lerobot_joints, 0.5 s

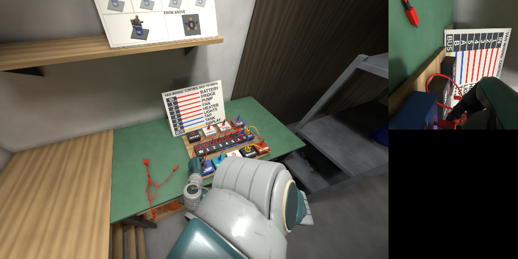R joints -35 28 -18 128 -57 -91 35, 243 -345 886, -18 -80 -58, 94 -31 13, 0, tips 15 36 125, 16 56 126, 6 45 63, -10 43 56, -22 42 51. Torso joints 803. Base. Head -54 49. Camera 96 -66 1521, 39 -53 -76, -80 -59 0
{"j1.pos": -35.4, "j2.pos": 27.5, "j3.pos": -17.5, "j4.pos": 127.6, "j5.pos": -56.8, "j6.pos": -90.6, "j7.pos": 34.7, "grip.pos": 0, "thumb_x.pos": 14.6, "thumb_y.pos": 35.6, "thumb_z.pos": 124.7, "index_x.pos": 15.9, "index_y.pos": 56.0, "index_z.pos": 126.1, "middle_x.pos": 6.4, "middle_y.pos": 44.8, "middle_z.pos": 62.6, "ring_x.pos": -10.4, "ring_y.pos": 42.7, "ring_z.pos": 55.9, "little_x.pos": -21.9, "little_y.pos": 42.0, "little_z.pos": 50.7, "t1.pos": 802.9, "forward.pos": 0.0, "left.pos": 0.0, "turn_left.pos": 0.0, "pan.pos": -53.6, "tilt.pos": 49.1}

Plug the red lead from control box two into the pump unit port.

{"j1.pos": -35.5, "j2.pos": 27.3, "j3.pos": -17.9, "j4.pos": 126.1, "j5.pos": -57.9, "j6.pos": -89.9, "j7.pos": 36.2, "grip.pos": 0, "thumb_x.pos": 19.5, "thumb_y.pos": 63.8, "thumb_z.pos": 112.3, "index_x.pos": 21.9, "index_y.pos": 27.6, "index_z.pos": 111.7, "middle_x.pos": 6.4, "middle_y.pos": 44.6, "middle_z.pos": 63.1, "ring_x.pos": -10.2, "ring_y.pos": 42.4, "ring_z.pos": 56.0, "little_x.pos": -21.3, "little_y.pos": 41.2, "little_z.pos": 51.2, "t1.pos": 802.7, "forward.pos": 0.0, "left.pos": 0.0, "turn_left.pos": 0.0, "pan.pos": -53.5, "tilt.pos": 49.1}
